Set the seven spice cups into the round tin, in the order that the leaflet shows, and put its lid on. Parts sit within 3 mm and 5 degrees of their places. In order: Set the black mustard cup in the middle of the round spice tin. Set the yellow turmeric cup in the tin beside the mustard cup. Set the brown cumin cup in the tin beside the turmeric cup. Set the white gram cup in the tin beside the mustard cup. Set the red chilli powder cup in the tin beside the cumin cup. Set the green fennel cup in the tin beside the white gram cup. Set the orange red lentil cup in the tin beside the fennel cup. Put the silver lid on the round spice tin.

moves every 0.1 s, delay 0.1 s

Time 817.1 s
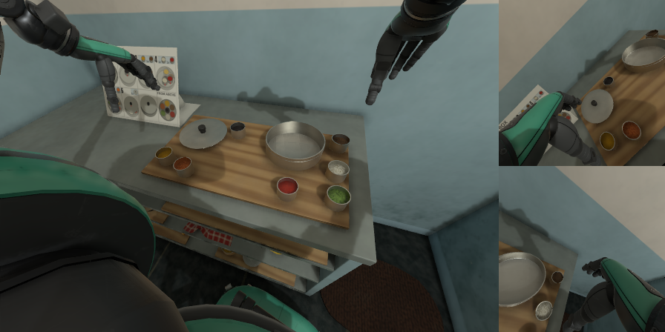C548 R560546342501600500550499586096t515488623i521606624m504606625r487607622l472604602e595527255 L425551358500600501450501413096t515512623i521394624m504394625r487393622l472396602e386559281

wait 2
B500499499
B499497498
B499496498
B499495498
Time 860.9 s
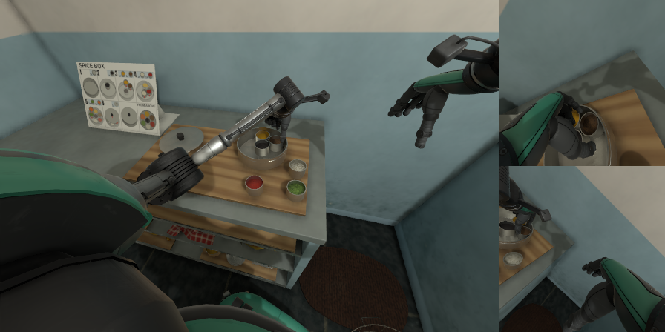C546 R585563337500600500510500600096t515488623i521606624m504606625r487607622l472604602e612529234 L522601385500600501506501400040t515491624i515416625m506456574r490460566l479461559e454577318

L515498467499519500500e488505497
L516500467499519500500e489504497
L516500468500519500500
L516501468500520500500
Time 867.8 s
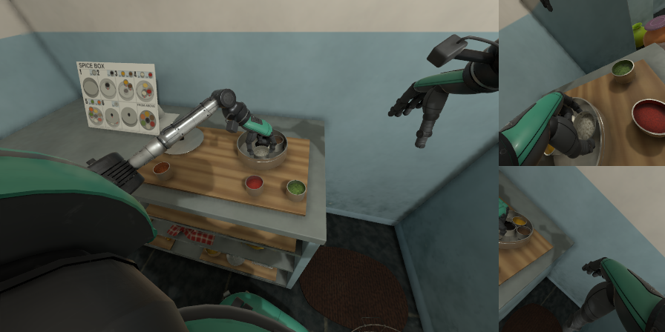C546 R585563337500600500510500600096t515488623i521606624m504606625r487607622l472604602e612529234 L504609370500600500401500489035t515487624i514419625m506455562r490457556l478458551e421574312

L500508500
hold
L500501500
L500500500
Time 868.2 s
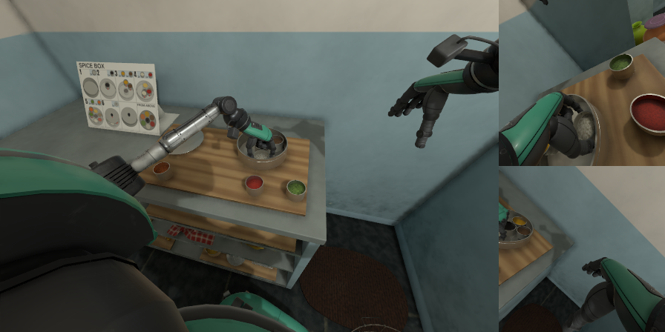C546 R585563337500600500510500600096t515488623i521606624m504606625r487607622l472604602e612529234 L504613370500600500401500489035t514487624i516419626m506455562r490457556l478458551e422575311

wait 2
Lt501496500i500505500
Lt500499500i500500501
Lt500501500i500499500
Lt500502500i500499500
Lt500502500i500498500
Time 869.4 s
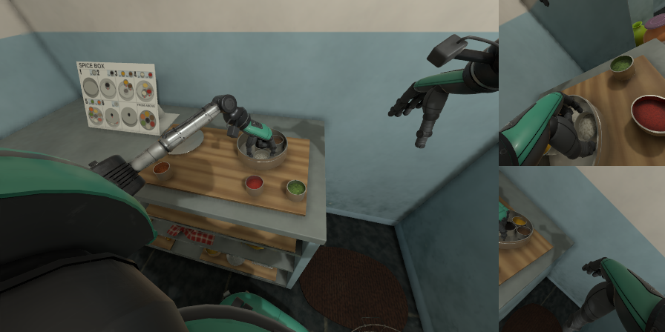C546 R585563337500600500510500600096t515488623i521606624m504606625r487607622l472604602e612529234 L504611370500600500401500489040t514491624i516415626m506456565r490458558l478459553e422575312

L498474491500498500500m500500506r500500504l500501503
L496476476500494500500m500500505r500500502
L493484461499492500500m500501504r500500502l500500502
L492491451499491500500
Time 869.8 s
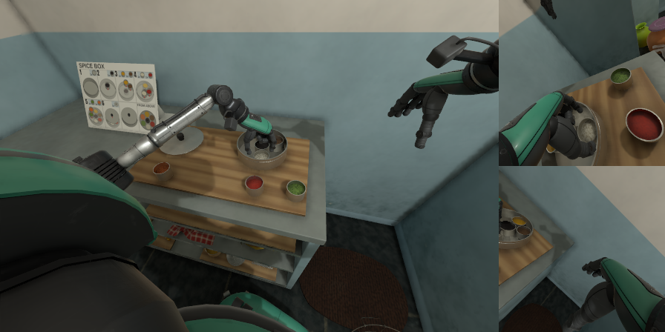C546 R585563337500600500510500600096t515488623i521606624m504606625r487607622l472604602e612529234 L503601363500600501401500484040t515491624i516415626m506456573r490459562l478460556e417571311

L492499449499491500500i499500499m500500501r500500502
L492505453499492500500r500500502l501500502
L495508465499493500500
L497510480499494500500
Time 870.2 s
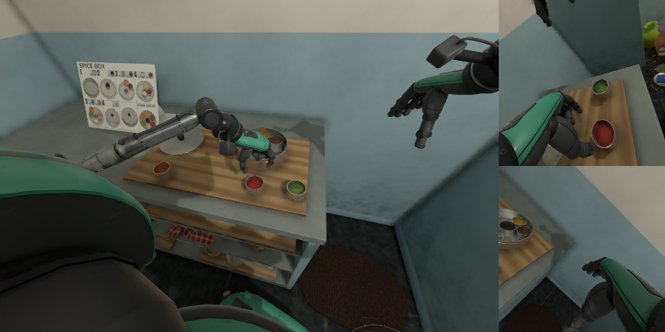C546 R585563337500600500510500600096t515488623i521606624m504606625r487607622l472604602e612529234 L500601343500600500404500471040t515491624i515416625m506456574r490459565l479461559e402565303

L499509491499496500500r500501501
hold
L500501499
hold
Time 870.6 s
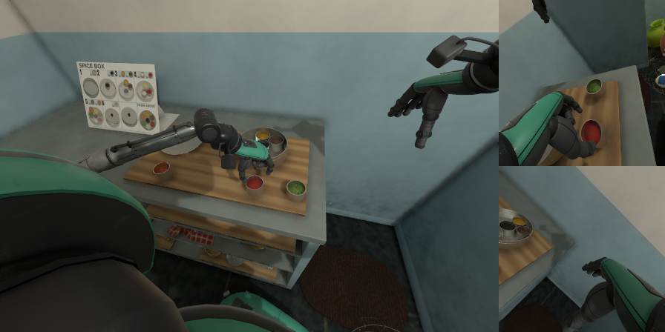C546 R585563337500600500510500600096t515488623i521606624m504606625r487607622l472604602e612529234 L499604339500600500406500467040t515491624i515415625m506456574r490460566l479461560e399563301

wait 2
L498504501t499503500i500496500
L496510502
L496517501t500503500
L497521500
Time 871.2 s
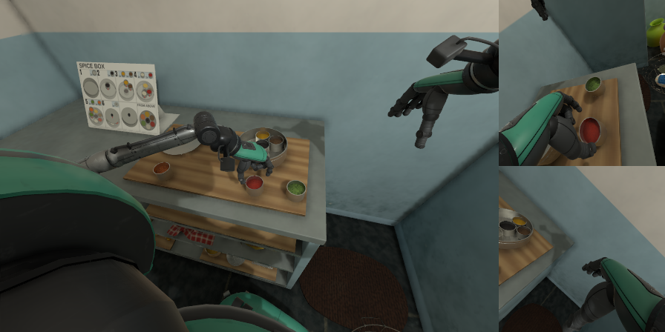C546 R585563337500600500510500600096t515488623i521606624m504606625r487607622l472604602e612529234 L498607340500600500406500467044t515494624i515412625m506456574r490460566l479461560e398563300

L498517500
L499511500
L500505500
L500502500
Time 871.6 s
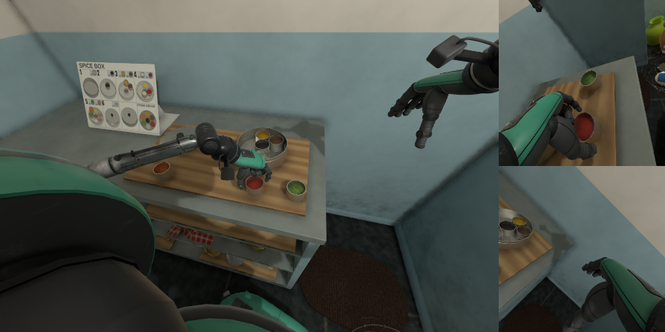C546 R585563337500600500510500600096t515488623i521606624m504606625r487607622l472604602e612529234 L498614340500600500406500467045t515495624i515412625m506456574r490460566l479461560e398565299

hold
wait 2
Lt500495500i500507500
Lt500489500
Li500506500
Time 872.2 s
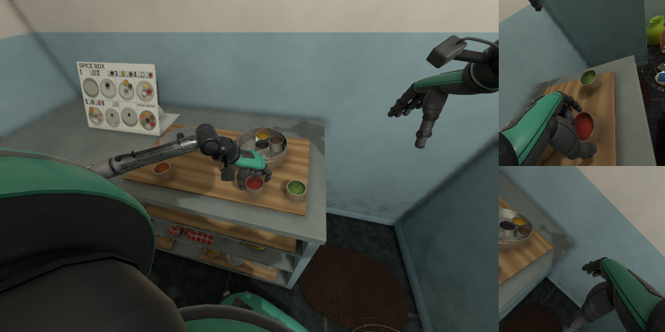C546 R585563337500600500510500600096t515488623i521606624m504606625r487607622l472604602e612529234 L498614340500600500406500467041t515492624i515415625m506456574r490460566l479461560e398565299

Lt500497500i500506501
Lt500501500i501504500
Lt500496500i501508500m500500498r500500498l500500498
Lt501492499i501508499m500500497r500500497
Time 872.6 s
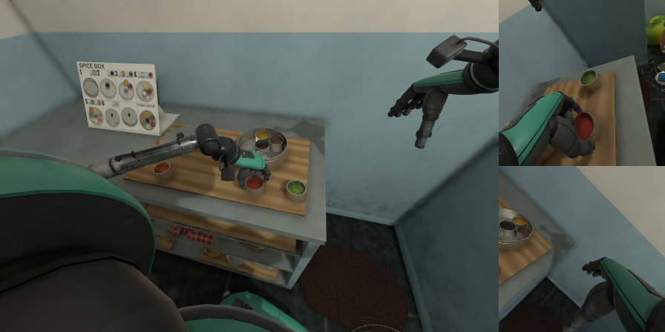C546 R585563337500600500510500600096t515488623i521606624m504606625r487607622l472604602e612529234 L498614340500600500406500467036t515489625i515420625m506456574r490460566l479461559e398565299

Lt501490499i501508499m500500497r500500497l501500497
L500496500t501490499m500500497r500500497
L500489500i500509499m500500497r500500497l501499498
L500478500501498500500m500500497r500500497l500500498
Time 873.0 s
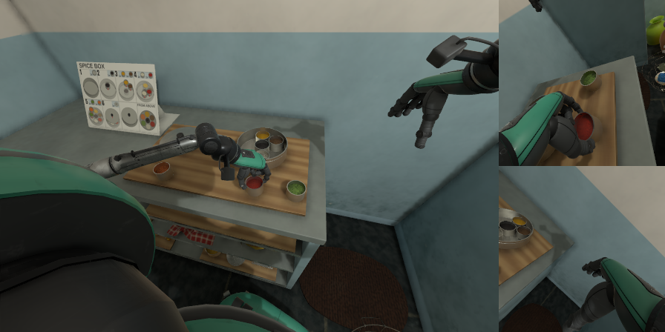C546 R585563337500600500510500600096t515488623i521606624m504606625r487607622l472604602e612529234 L498613340500600500406500467034t515487624i516420625m506456570r490460562l479460556e398564299

L500467500501494500500m500500497r500500497l500500498
L505462508500490500500
L513464522499486501500m500500497r500499497l500499498
L520473535500484501500
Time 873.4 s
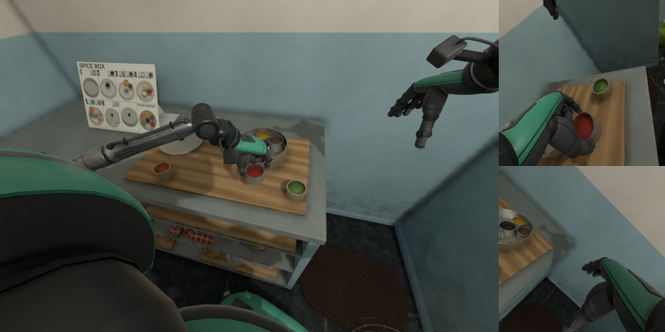C546 R585563337500600500510500600096t515488623i521606624m504606625r487607622l472604602e612529234 L499599343500600500410500456034t515487624i515420625m506456567r490460559l479460554e398561301

L526485543500484500500t500491499m500500497l500499498
L528495546500484500500
L529499546501484500500m500499498r500499499
L526501542502484500500
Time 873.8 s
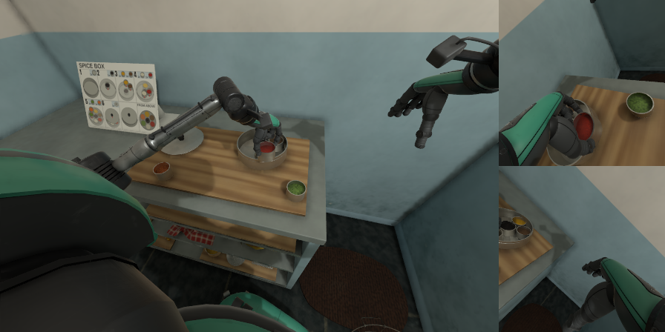C546 R585563337500600500510500600096t515488623i521606624m504606625r487607622l472604602e612529234 L511593363500600499425499434034t515487624i515420625m506456563r490459557l478459552e421573313

L521504536501484500500
L515507527501485500500r499499499l500499499
L509509516501487500500
L504507508501491500500
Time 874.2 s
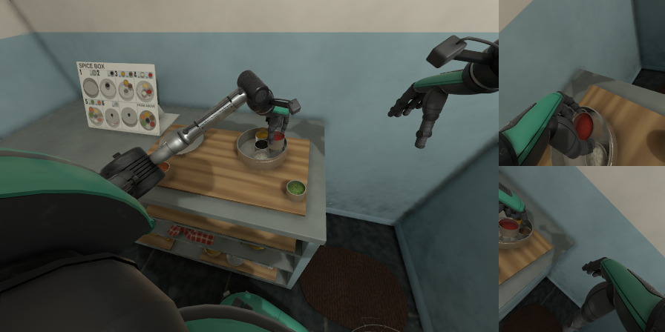C546 R585563337500600500510500600096t515488623i521606624m504606625r487607622l472604602e612529234 L518595375500600499440499420034t515487624i515420625m506455562r490458556l478458551e432574317

hold
L500501500
L500500499501500500500
hold
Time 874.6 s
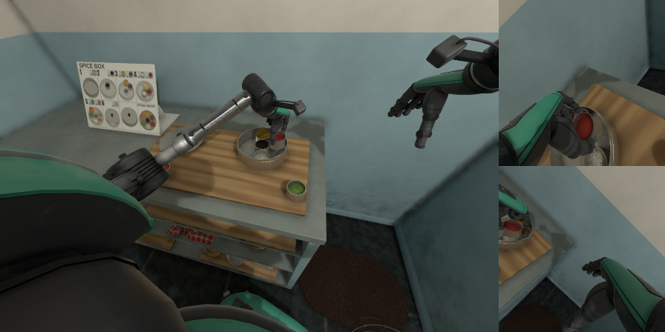C546 R585563337500600500510500600096t515488623i521606624m504606625r487607622l472604602e612529234 L519597376500600500444500417034t515487624i515420625m506455562r489458556l478458551e434575317

L500500500
hold
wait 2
L499501500
L499503501
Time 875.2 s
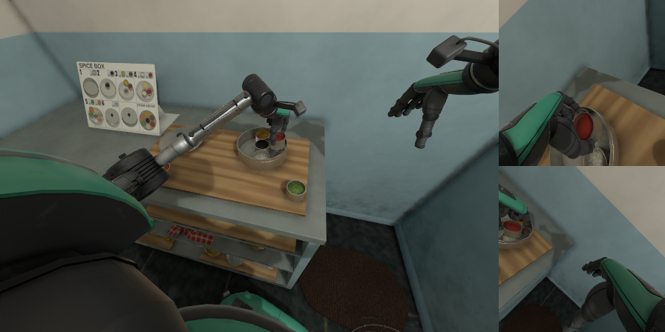C546 R585563337500600500510500600096t515488623i521606624m504606625r487607622l472604602e612529234 L519597376500600500444500417034t515487624i515420625m506455562r489458556l478458551e434575317

L499506501
L500510500
L500511499
L501511498
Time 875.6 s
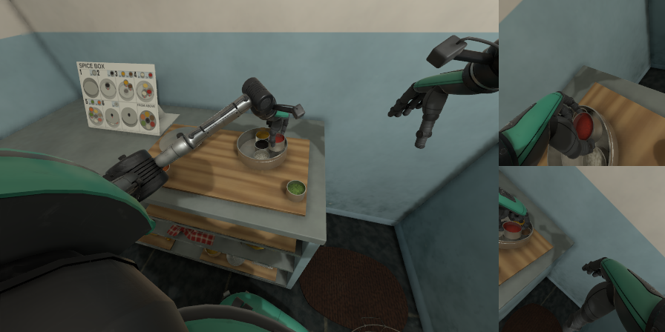C546 R585563337500600500510500600096t515488623i521606624m504606625r487607622l472604602e612529234 L519601376500600500444500417034t515487624i515420625m506455562r489458556l478458551e434577316

L501515499
L501520499
L500521500
L499519500
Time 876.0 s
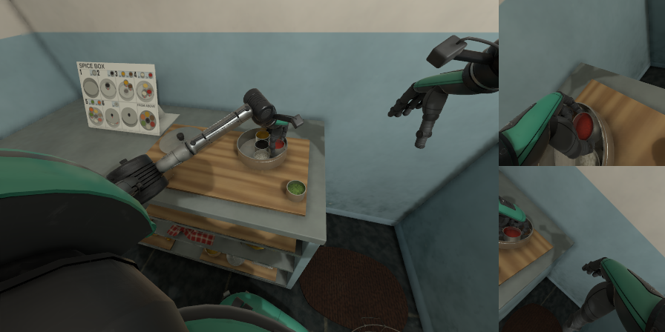C546 R585563337500600500510500600096t515488623i521606624m504606625r487607622l472604602e612529234 L519608376500600500444500417034t515487624i515420625m506455562r489458556l478458551e433579314

L499514500
L500508500
L500503500
L500501499
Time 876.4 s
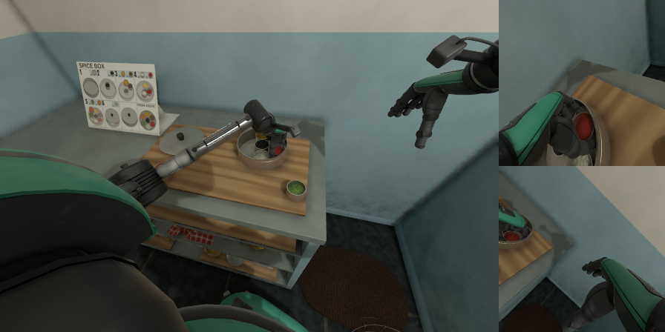C546 R585563337500600500510500600096t515488623i521606624m504606625r487607622l472604602e612529234 L519613376500600500444500417035t515487624i514420625m506455562r489458556l478458551e433580313

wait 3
Lt500495500i501505500
Lt500501500i500501500
Li500499500
Lt500502500i500498500
Lt500502500i500498500
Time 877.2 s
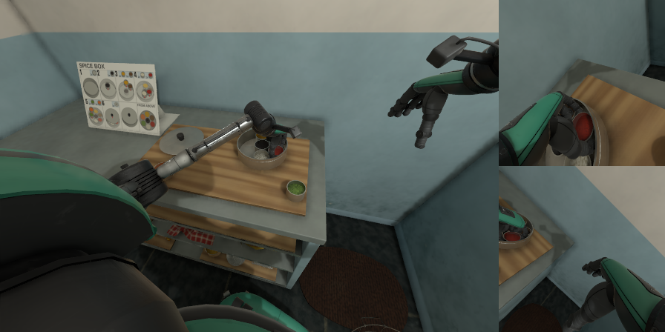C546 R585563337500600500510500600096t515488623i521606624m504606625r487607622l472604602e612529234 L519614376500600500444500417037t515489624i514418625m506455562r489458556l478458551e433580313

Lt500503500i500497500
Lt500502500m500500502r500501501l500501501
Lt500501500m500501506r501503503l500500503
L500497500m500502507r500501506l500501504
L500493500m500501507r500501505l501502506
L500485500m500500506
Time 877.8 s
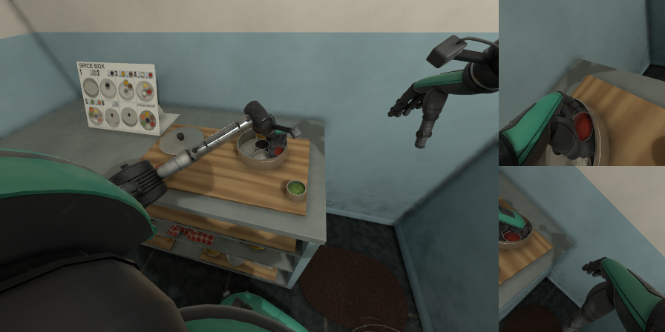C546 R585563337500600500510500600096t515488623i521606624m504606625r487607622l472604602e612529234 L519613376500600500444500417040t515491624i514415625m506457568r490460559l478459554e433580313

L500477500r500500502l500500502
L502474491r500500502l500500502
L507476476500499500500i501500500r500500502
L511483462500498500500r500500502l501501502
